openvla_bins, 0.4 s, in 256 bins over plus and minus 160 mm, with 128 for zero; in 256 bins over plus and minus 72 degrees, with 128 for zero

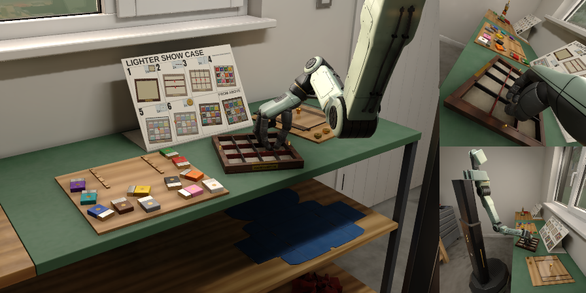R 159 -10 1520, -9 93 34, -98 -3 -19, 13, tips 20 38 149, 30 69 150, 8 70 150, -14 52 67. Base. Camera 629, 1 -92 -40

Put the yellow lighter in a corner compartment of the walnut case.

128 103 117 128 128 128 23 128 131 128 128 129 128 128 128 128 128 125 137 128 128 128
